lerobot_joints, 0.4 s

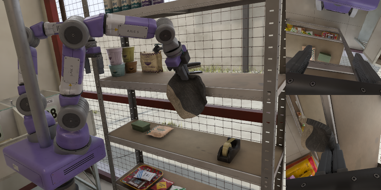R joints 47 -7 0 94 15 56 33, 355 -502 1157, 56 0 -83, 83 1 56, 7. L joints -45 11 2 96 -14 87 50, 297 -11 1178, 0 0 -100, 0 100 0, 94. Torso joints 187. Camera -467 -963 1345, 74 62 -26, 62 -78 -11
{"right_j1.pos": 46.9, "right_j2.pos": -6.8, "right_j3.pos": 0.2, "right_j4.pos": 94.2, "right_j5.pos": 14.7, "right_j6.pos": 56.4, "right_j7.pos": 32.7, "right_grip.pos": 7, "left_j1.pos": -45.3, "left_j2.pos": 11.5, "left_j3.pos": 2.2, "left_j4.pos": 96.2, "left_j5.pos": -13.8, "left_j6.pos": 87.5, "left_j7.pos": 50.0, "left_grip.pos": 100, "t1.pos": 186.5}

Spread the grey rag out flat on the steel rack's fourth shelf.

{"right_j1.pos": 42.5, "right_j2.pos": 3.3, "right_j3.pos": 5.2, "right_j4.pos": 84.2, "right_j5.pos": 7.4, "right_j6.pos": 54.5, "right_j7.pos": 44.0, "right_grip.pos": 0, "left_j1.pos": -45.3, "left_j2.pos": 11.5, "left_j3.pos": 2.2, "left_j4.pos": 96.2, "left_j5.pos": -13.8, "left_j6.pos": 87.5, "left_j7.pos": 50.0, "left_grip.pos": 100, "t1.pos": 186.5}
